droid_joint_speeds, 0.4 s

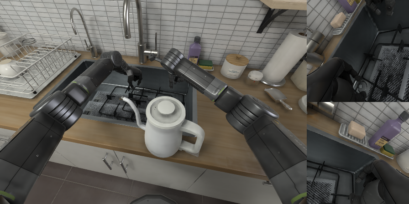R joints 72 13 -64 67 28 -90 76, 649 -104 187, 1 4 -100, 85 -52 -1, 15, tips 15 26 124, 15 68 125, 6 44 74, -10 40 66, -21 39 59. L joints 74 11 -57 38 72 -59 -31, 690 103 147, 1 4 -100, -69 72 2, 14, tips 15 -26 125, 15 -67 125, 6 -43 75, -10 -40 66, -21 -39 60. Torso joints 285. Base. Head 0 45. Camera 99 0 654, 67 0 -74, 0 -100 0

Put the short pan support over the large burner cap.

[-0.13, -0.09, 0.32, 0.01, -0.26, -0.11, -0.18, 0.85, 0.000, 0.000, 0.000, 0.000, 0.000, 0.000, 0.000, 0.000, 0.000, 0.000, 0.000, 0.000, 0.000, 0.000, 0.000, -0.04, -0.05, 0.26, 0.00, -0.23, -0.11, -0.02, 0.85, 0.000, 0.000, 0.000, 0.000, 0.000, 0.000, 0.000, 0.000, 0.000, 0.000, 0.000, 0.000, 0.000, 0.000, 0.000, -0.032, 0.000, 0.000, 0.000, 0.00, 0.00]
